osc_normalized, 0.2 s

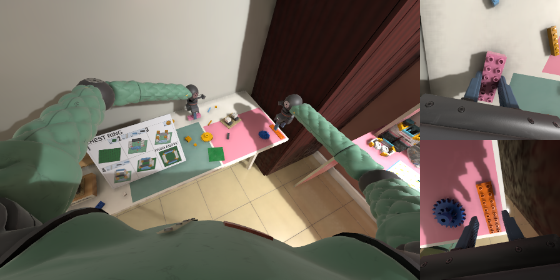R 821 -390 52, 0 0 -100, 51 -86 0, 45. L 897 186 24, 0 0 -100, -89 -45 0, 30. Base. Head 5 55. Camera 139 4 845, 56 5 -83, 9 -100 0

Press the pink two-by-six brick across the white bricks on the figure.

[0.000, 0.000, 0.000, 0.000, 0.000, 0.000, 0.18, -0.004, -0.073, 0.194, 0.001, 0.002, 0.028, 1.00, 0.000, 0.000, 0.000, 0.000, 0.000]
